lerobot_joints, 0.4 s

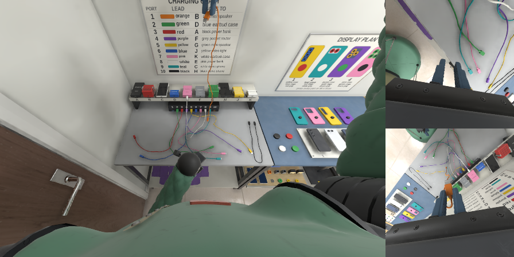R joints 110 44 -81 112 112 -105 -68, 648 -150 1426, 1 0 -100, 64 77 0, 15. L joints -9 7 -47 136 -7 -101 77, 384 -78 872, 33 -22 -92, 48 -80 37, 21. Torso joints 802. Base. Head -9 54. Camera 132 -16 1550, 57 -9 -82, -16 -99 0
{"right_j1.pos": 109.9, "right_j2.pos": 44.0, "right_j3.pos": -81.4, "right_j4.pos": 112.2, "right_j5.pos": 111.7, "right_j6.pos": -104.7, "right_j7.pos": -68.5, "right_grip.pos": 14, "left_j1.pos": -9.3, "left_j2.pos": 7.3, "left_j3.pos": -46.9, "left_j4.pos": 135.9, "left_j5.pos": -7.5, "left_j6.pos": -100.7, "left_j7.pos": 77.0, "left_grip.pos": 19, "t1.pos": 801.6, "forward.pos": 0.0, "left.pos": 0.0, "turn_left.pos": 0.0, "pan.pos": -9.4, "tilt.pos": 54.3}

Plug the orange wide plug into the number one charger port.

{"right_j1.pos": 116.0, "right_j2.pos": 42.2, "right_j3.pos": -85.3, "right_j4.pos": 110.2, "right_j5.pos": 116.0, "right_j6.pos": -103.1, "right_j7.pos": -60.6, "right_grip.pos": 0, "left_j1.pos": -9.4, "left_j2.pos": 7.4, "left_j3.pos": -46.9, "left_j4.pos": 136.1, "left_j5.pos": -7.5, "left_j6.pos": -100.6, "left_j7.pos": 77.0, "left_grip.pos": 19, "t1.pos": 801.8, "forward.pos": 0.0, "left.pos": 0.0, "turn_left.pos": 0.0, "pan.pos": -9.3, "tilt.pos": 54.3}
